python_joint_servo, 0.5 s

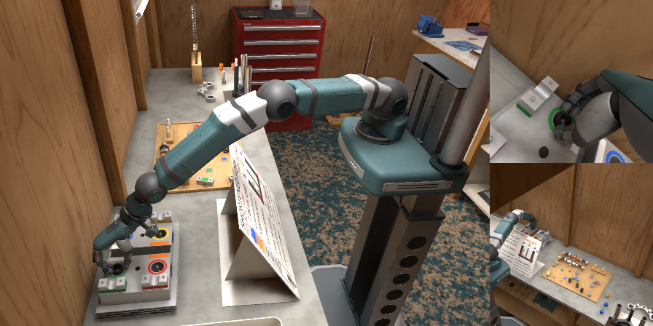R joints -17 75 49 18 12, 787 252 96, -2 12 -99, 99 14 0, 22, tips 15 26 124, 24 63 125, 7 64 125. Torso joints 759. Base. Camera 533 873 846, -8 -81 -58, -100 9 2
arm.servo_j([-0.305, 1.315, 0.860, 0.310, 0.208])
arm.gripper.move(0.022)
arm.move_thumb(0.015, 0.026, 0.124)
arm.move_index(0.024, 0.063, 0.125)
arm.move_middle(0.007, 0.064, 0.125)
torso.move(0.759)
base.move(0.000, 0.000, 0.000)

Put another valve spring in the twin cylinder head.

arm.servo_j([-0.306, 1.314, 0.862, 0.310, 0.209])
arm.gripper.move(0.035)
arm.move_thumb(0.015, 0.021, 0.124)
arm.move_index(0.023, 0.072, 0.125)
arm.move_middle(0.007, 0.072, 0.125)
base.move(0.000, 0.000, 0.001)
